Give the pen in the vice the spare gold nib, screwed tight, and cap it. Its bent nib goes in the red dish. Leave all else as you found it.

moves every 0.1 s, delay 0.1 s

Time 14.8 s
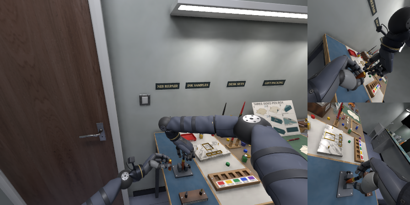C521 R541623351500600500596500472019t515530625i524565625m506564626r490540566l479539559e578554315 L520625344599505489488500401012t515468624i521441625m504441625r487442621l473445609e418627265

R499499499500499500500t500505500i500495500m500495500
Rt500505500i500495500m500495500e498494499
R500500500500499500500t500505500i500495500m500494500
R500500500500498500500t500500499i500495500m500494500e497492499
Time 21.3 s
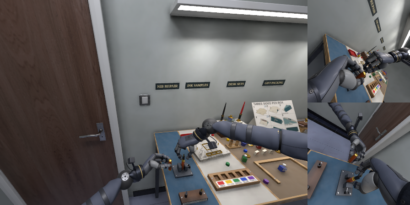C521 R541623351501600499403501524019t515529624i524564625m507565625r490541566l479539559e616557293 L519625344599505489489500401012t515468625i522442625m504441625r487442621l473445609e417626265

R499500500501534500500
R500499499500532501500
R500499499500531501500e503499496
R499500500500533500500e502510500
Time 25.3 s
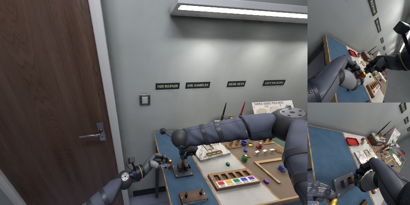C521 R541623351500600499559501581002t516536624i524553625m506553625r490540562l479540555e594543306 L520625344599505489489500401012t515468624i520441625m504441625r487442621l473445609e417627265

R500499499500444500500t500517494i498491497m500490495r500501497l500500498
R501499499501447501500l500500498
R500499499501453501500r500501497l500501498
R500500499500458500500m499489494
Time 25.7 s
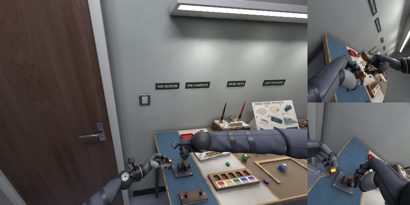C521 R541623351500600500482500598002t516536624i524553625m506554626r490541559l479540553e613550293 L519625344599505489489500401012t515468624i520441625m504441625r487442621l473445609e417627264

R500500499499462500500e510499488
R500500499499466501500t499516494r500501499l500501499
R500500499499468501500
R501499499499468500500
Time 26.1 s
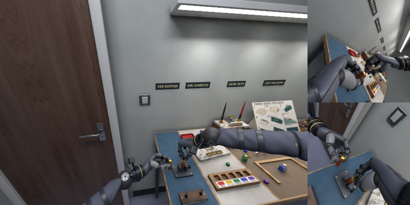C521 R541623351501600500433500574002t516536624i524553625m506554625r490541557l478541551e619551287 L519625344599505489489500401012t515468624i520441625m504441625r487442621l473445609e417627264

R501500500499468500500i498492497r499501499
R501500500499467501500
R501499499499466501500
R500499499499461500500
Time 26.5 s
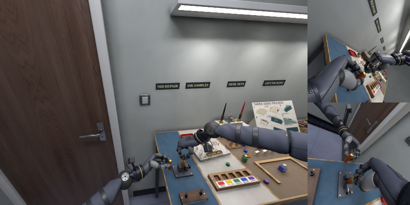C521 R541623351500600501406500533002t516536624i524553625m506554626r490542556l478541551e618556289 L520625344599505489489500401012t515468624i520441625m504441625r487442621l473445609e418627265

R500499500499455500500
R500499499499450500500e471507528
R500499499499447500500
R500499499500445500500e459504531
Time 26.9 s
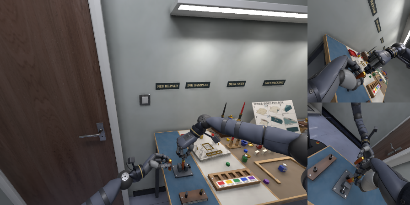C521 R541623351500600500406500466002t515536624i524553625m506554626r489542556l478541551e610560299 L519625344599505489489500401012t515468624i520441625m504441625r487442621l473445609e417626265

R500499499500444500500
R500499499500444499500e455500525
R500499499500444499500
R500499499500444499500e463497515
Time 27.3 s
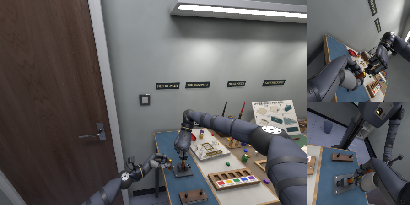C521 R541623351500600500463500407002t515536624i524552625m506554625r489542556l478541551e591562311 L520625344599505489489500401012t515468624i520441625m504441625r487442621l473445609e417626265

R501499500500445499500e469494511
R500499500500459499500
R500499500500481500500
hold
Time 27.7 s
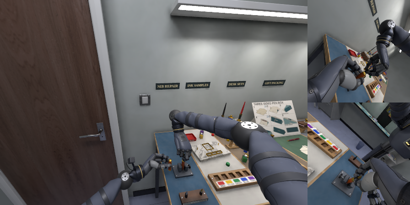C521 R541623351500600500529500404002t515536624i524552625m506554625r489542556l478541551e579560316 L520625344599505489489500401012t515468624i520441625m504441625r487442621l473445609e418627265

R500499499500500500500
Rt499516494i498494497r500501500
Rt499508498i499497499m500495498
R500499500500501500500t500499500i500501500m500501500r500499500
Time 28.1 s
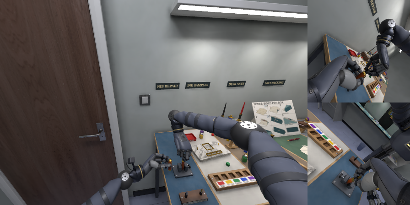C521 R541623351500600500530500405002t515536624i524552625m506554625r490543556l478541551e578560316 L520625344599505489489500401012t515468624i520441625m504441625r487442621l473445609e417627264

R500499500500502500500t500498500i500501500m500502500r500499500
R500499499500503500500t500498500i500503500m500503500
R500500499500512500500t500497500i500504500m500503500
R500500500501524500500t500494500i501510500m500509500r500499502l500499501e510501497
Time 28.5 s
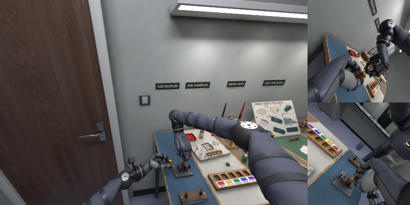C521 R541623351500600500526500403008t515533624i524555625m506557626r490542556l478541551e578560316 L520625344599505489489500401012t515468624i520441625m504441625r487442621l473445609e417627265

R500500500501537500500t500494500i500508500m500507500r500499504l500499503
R501500500500548500500t500498500l501497504e528502489
R501500499500554501500t500501500i499502500r500499506l501499505
R501499500500555501500e542500480
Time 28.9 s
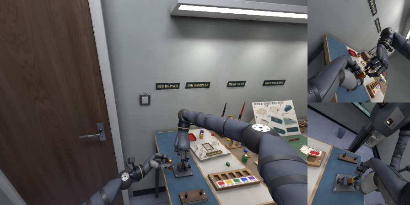C521 R541623351501600500466500406020t515528624i524563625m506564626r490541560l478539554e586561313 L520625344599505489489500401012t515468624i520441625m504441625r487442621l473445609e417626265

R500499500500556501500r500500504l501500503
R500500499500556500500r500500502l500500502e544496471
R500500499500556500500r500500502l500500502
R500499500501556501500
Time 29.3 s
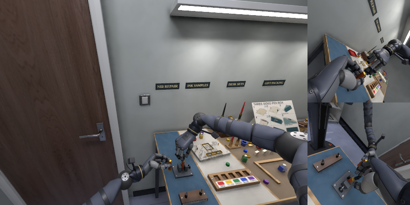C521 R541623351501600499408501462019t515529624i524564625m506564626r490540565l478539558e604561303 L519625344599505489489500401012t515468624i520441625m504441625r487442621l473445609e417627264

R500499499501551501500e530490470
R499499499501543501500e519482477
R499500500501538500500
R499500500500536500500
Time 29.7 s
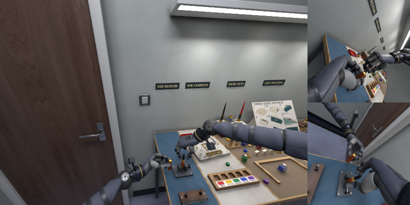C521 R541623351500600500405500532019t515529624i524564625m506564626r490540566l478539559e616556291 L519625344599505489489500401012t515468624i520441625m504441625r487442621l473445609e417626265

R499500499500533500500
R500500499500531500500e504497495
R500500499500531500500e503507498
R500500500500534500500e502513501
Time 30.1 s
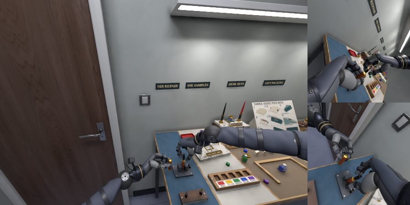C521 R541623351500600499431501573019t515529624i524564625m506564626r490540566l478539559e619552288 L520625344599505489489500401012t515468624i520441625m504441625r487442621l473445609e417627265

R500499501500538500500
R500499502501541500500
R499499501501546500500
R499500501500551500500e472496529
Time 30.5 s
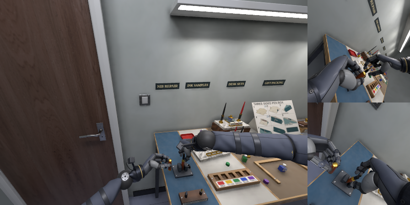C521 R541623351500600500482500598019t515529624i524564625m506564626r490540566l478539559e617555290 L519625344599505489489500401012t515468624i520441625m504441625r487442621l473445609e417627265

R499500501500554500500
R499500501500555499500e457494534
R500500500500556499500
R500499500500556499500e456502527
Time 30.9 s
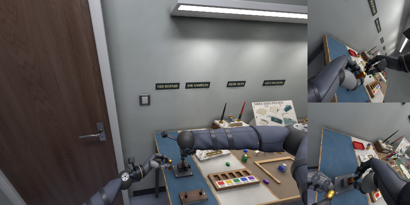C521 R541623351499600500558500581019t515529624i524564625m506564626r490540566l478539559e603554303 L520625344599505489489500401012t515468624i520441625m504441625r487442621l473445609e417627264

R499501499499556500500e458498522
R499501499499556500500e458487517
R500500499499556500500e459479512
R500498500499552500500e468486508
